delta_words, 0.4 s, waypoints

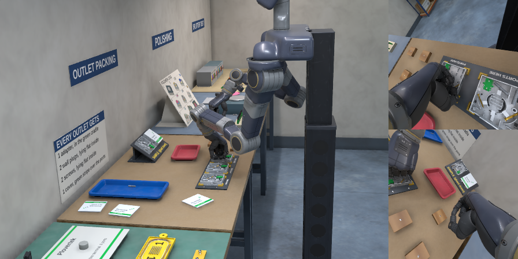R 89 630 2310, 0 100 0, -95 0 -31, 0, tips 17 39 106, 19 51 107, 6 43 69, -10 41 61, -21 40 55. L 74 742 2045, -10 97 -20, -75 -21 -63, 3, tips 17 -34 106, 19 -60 108, 6 -44 70, -10 -41 61, -22 -40 55. Base. Camera 756, -1 28 96, 100 4 0

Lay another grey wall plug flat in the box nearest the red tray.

R right 0t501501499i500498499m500500500r500500500l500500500 L left 30 up 41 near 25 ccw 4 open 22t499517501i497482500m500500503r500500503l500499503 B500500500
